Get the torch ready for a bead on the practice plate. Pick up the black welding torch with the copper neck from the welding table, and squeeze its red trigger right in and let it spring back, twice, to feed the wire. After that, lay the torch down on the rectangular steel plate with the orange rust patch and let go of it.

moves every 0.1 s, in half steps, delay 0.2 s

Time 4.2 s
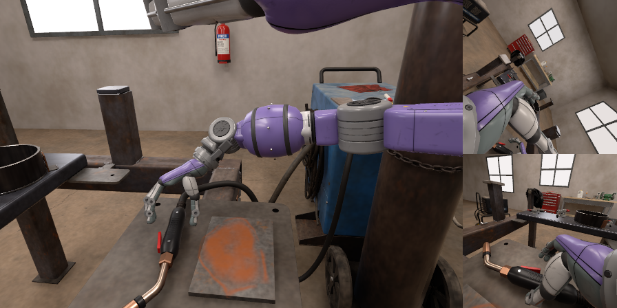C522 R466587372493587452401490498076t515502624i521593625m504593625r488594622e562536374 L504484295478496597597485521096t515512623i521394624m504394625r487393622e524538206

R500520500
R500508500
R500504500
hold
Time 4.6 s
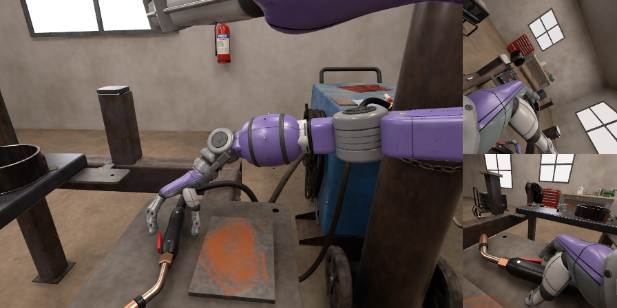C522 R466593372493588453400491498076t515501624i521592625m504593625r488594622e560539371 L504484295478496597597485521096t515512623i521394624m504394625r487393622e524538206

hold
Rt500508500m500493500r500492500
Rt500524500m500487500r499484500
Rt498528501m498492503r496489502
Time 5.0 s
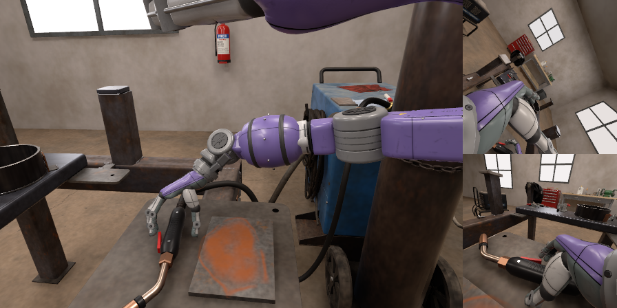C522 R466593372493588453400491498076t515501624i521592625m504593625r488594622e560539371 L504484295478496597597485521096t515512623i521394624m504394625r487393622e524538206

Rt499525500m500483497r498483498
Rt501523498m500483496r500483497
Rt503530493m501483495r502484496
Rt504532490m501484494r502484495
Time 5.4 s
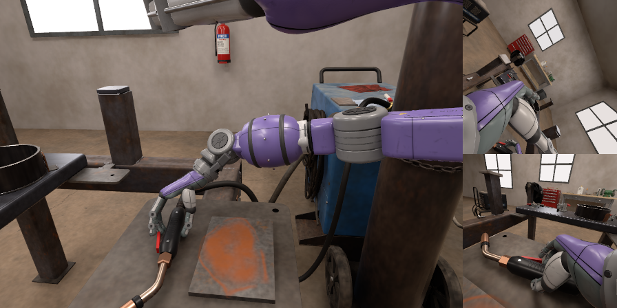C522 R466593372493588453400491498041t514528626i521593625m503576625r485574622e560539371 L504484295478496597597485521096t515512623i521394624m504394625r487393622e524538206

Rt503533490
Rt501533489
Rt499533489
Rt497534489
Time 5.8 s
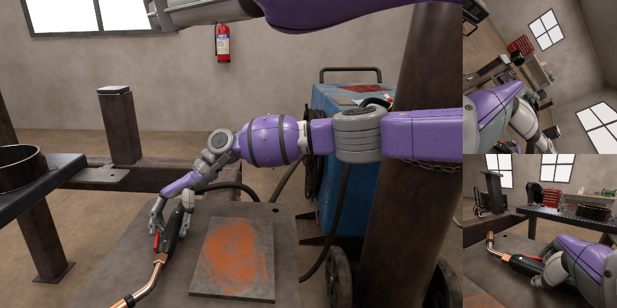C522 R466593372493588453400491497038t516530627i521593625m504574624r485571621e560539371 L504484295478496597597485521096t515512623i521394624m504394625r487393622e524538206

Rt495534488
hold
hold
R498494500
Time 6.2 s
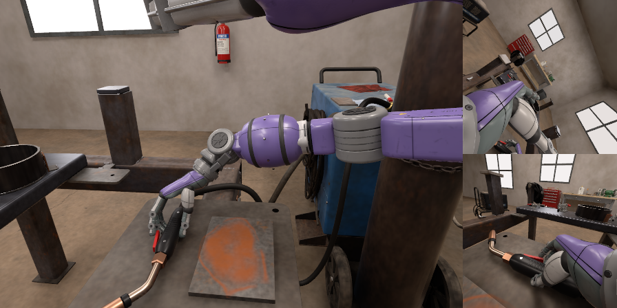C522 R466593372493588453400491497038t515530627i521593625m503574624r485571620e560539371 L504484295478496597597485521096t515512623i521394624m504394625r487393622e524538206

R498482500
R498466502
R498448502
R500436500
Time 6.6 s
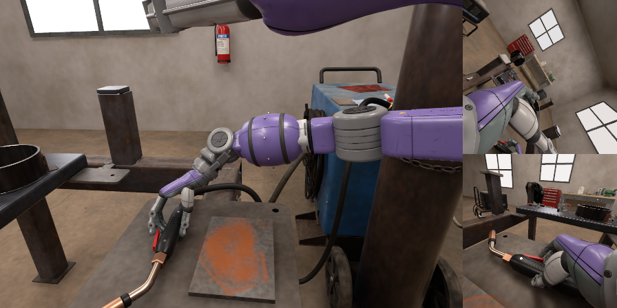C522 R466592372494588453400492498038t514530627i521593625m503574624r484571620e561539372 L504484295478496597597485521096t515512623i521394624m504394625r487393622e524538206

R500432500500500500500
R500442500
R500456502
R500476500
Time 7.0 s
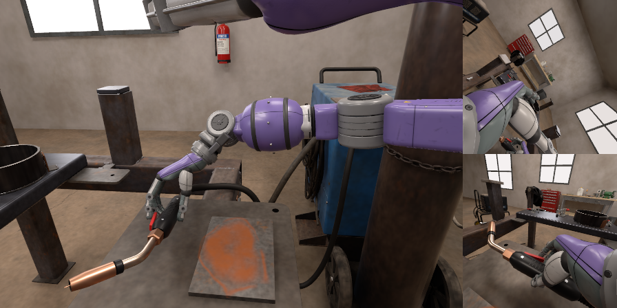C522 R466581372493588453400491498038t514530627i521593625m503573624r484571621e563533375 L504484295478496597597485521096t515512623i521394624m504394625r487393622e524538206

hold
hold
hold
Rt502516495i500485500
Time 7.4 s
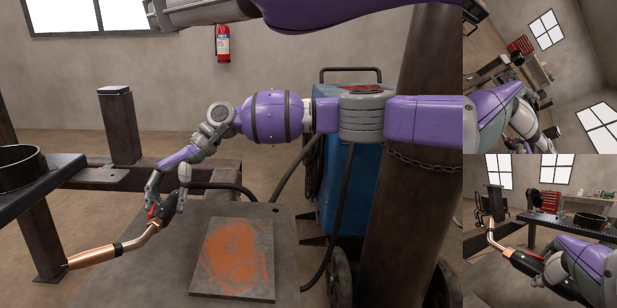C522 R466577372493588452400491498038t513530627i521593625m503574624r484571621e563531375 L504484295478496597597485521096t515512623i521394624m504394625r487393622e524538206

Ri501487501
Rt502519494i503487501
Rt501529492i505488501r502490496
Rt501534491i504488501m501491497r502490496
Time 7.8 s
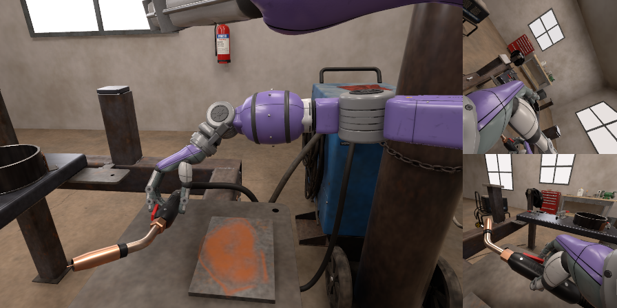C522 R466577372493588452400491498038t514523627i522584626m504568622r485566620e563531375 L504484295478496597597485521096t515512623i521394624m504394625r487393622e524538206

Ri503487500r502489496
Rt500534491i500487499
hold
hold
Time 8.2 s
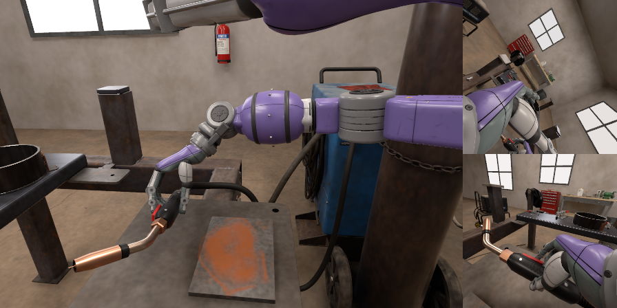C522 R466577372493588453400491498034t514523627i527578627m505568623r486566619e563531375 L504484295478496597597485521096t515512623i521394624m504394625r487393622e524538206

hold
Rt503533491i502514500
Ri502518499
Rt502533491i501518498
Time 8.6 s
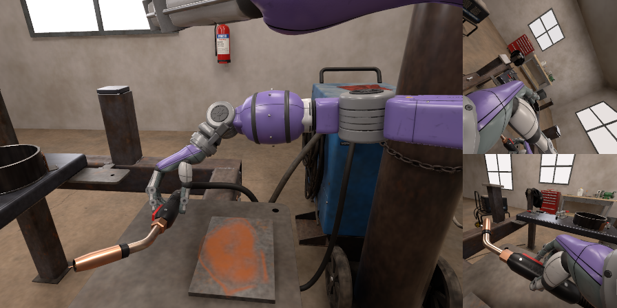C522 R466577372493588453400491498034t514523627i527577627m505568623r486566619e563531375 L504484295478496597597485521096t515512623i521394624m504394625r487393622e524538206

Rt501532491i501512498
Rt499531491i501503500
Rt498531491i501498501m501489496
Rt497531491i500498501
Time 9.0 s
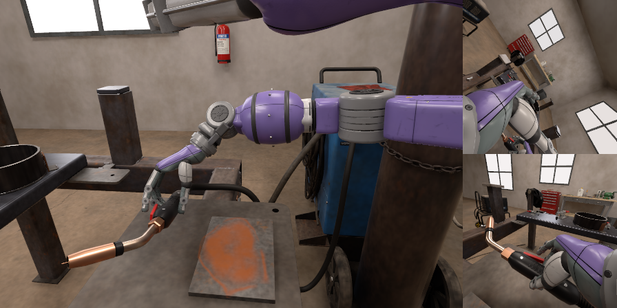C522 R466577372493588453400491498043t515525627i529598625m504569623r486566620e563531375 L504484295478496597597485521096t515512623i521394624m504394625r487393622e524538206

hold
hold
hold
Rt502530492i497500500
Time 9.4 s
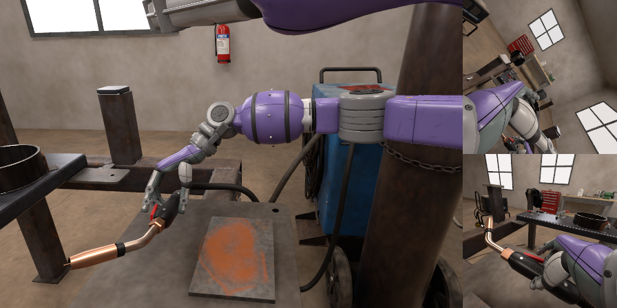C522 R466577372493588453400491498043t514525627i530597627m505569623r486567620e563531375 L504484295478496597597485521096t515512623i521394624m504394625r487393622e524538206

Ri492494501
Ri493483502
Rt500531491i497482501
Rt499531491i500482500
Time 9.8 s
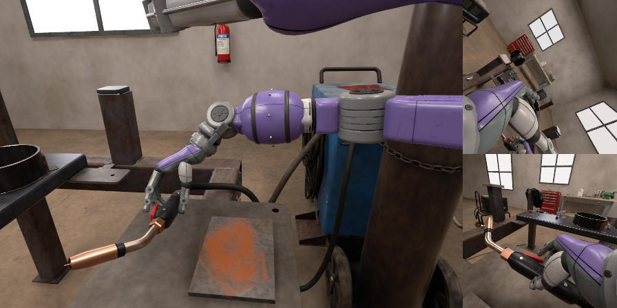C522 R466577372493588453400491497041t515525627i524593627m505569623r486566620e563531375 L504484295478496597597485521096t515512623i521394624m504394625r487393622e524538206

Rt498531491i501482499
Ri501482499
Rt497533491i501482499m500491497
Ri500482498
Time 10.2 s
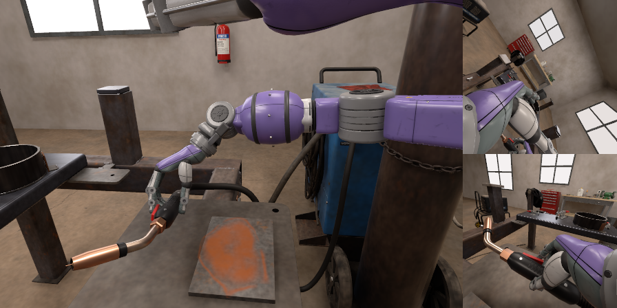C522 R466577372493588453400491498035t515524627i524581628m505568623r486566620e563531375 L504484295478496597597485521096t515512623i521394624m504394625r487393622e524538206

Ri499482497r501490496
hold
hold
hold
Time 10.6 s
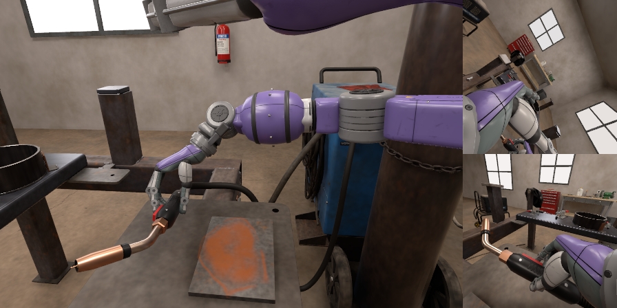C522 R466577372493588453400491498033t513522628i525575628m505567623r486565619e563531375 L504484295478496597597485521096t515512623i521394624m504394625r487393622e524538206

Rt504534492i501516500
Ri500518499
Rt504533492i500518499
Rt502530492i500516497m500489496r502488495
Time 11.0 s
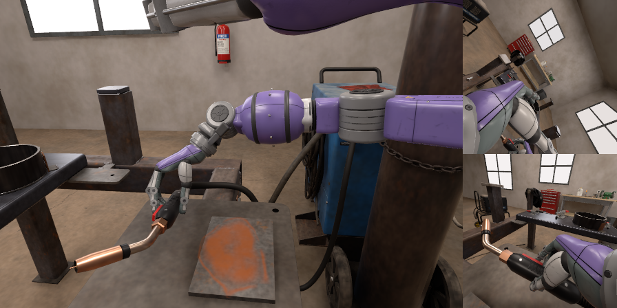C522 R466577372493588453400491498036t514524628i525582629m504569623r486566620e563531375 L504484295478496597597485521096t515512623i521394624m504394625r487393622e524538206

Rt500529492i501503499
Rt499529492i501495500
Rt498529492i500491501
hold
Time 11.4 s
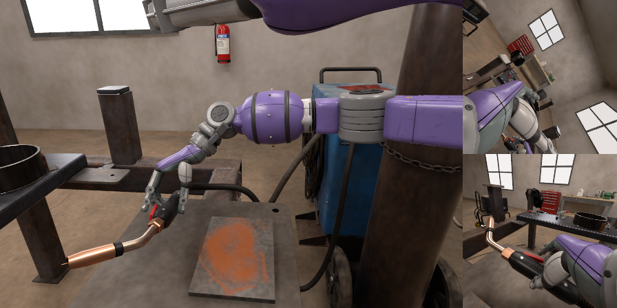C522 R466577372493588453400491497042t515526628i525597627m504570623r486567620e563531375 L504484295478496597597485521096t515512623i521394624m504394625r487393622e524538206

hold
hold
R518490498504498500500
R541488494508494501500
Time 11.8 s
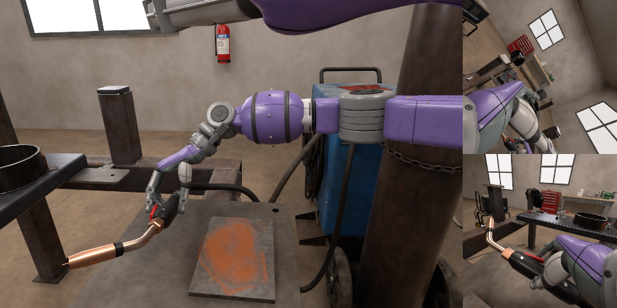C522 R466577372493588453400491497039t515526628i525590627m504570623r486567620e563531375 L504484295478496597597485521096t515512623i521394624m504394625r487393622e524538206

R567486488510490499500
R584488482512486499500
R594494479514484501500
R596498481514482501500
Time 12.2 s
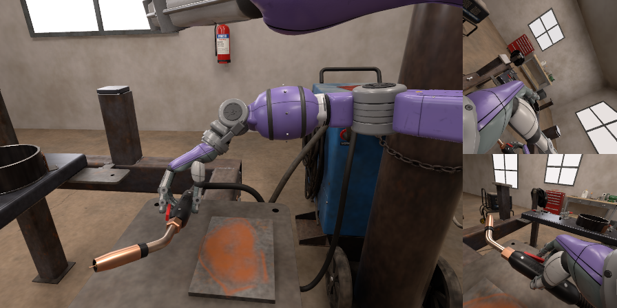C522 R476576370496590457401491491039t514526628i525590627m504570623r485567620e572529382 L504484295478496598597485521096t515512623i521394624m504394625r487393622e524538206

R592514481514482499500
R582528482514482499500
R557542487510488499500
R533546495
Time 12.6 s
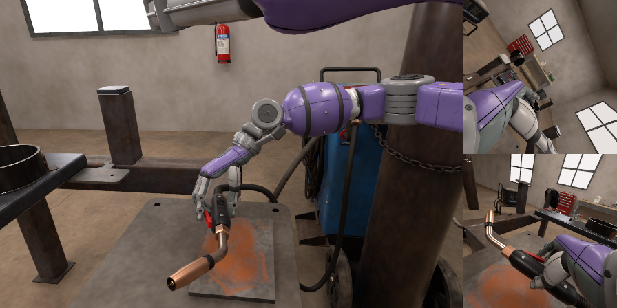C522 R495579366500594466403492478039t514526628i525590627m504570623r486567620e589527390 L504484295478496598597485521096t515512623i521394624m504394625r487393622e525538206

R512540499
R504528500
R502518500
R502512500
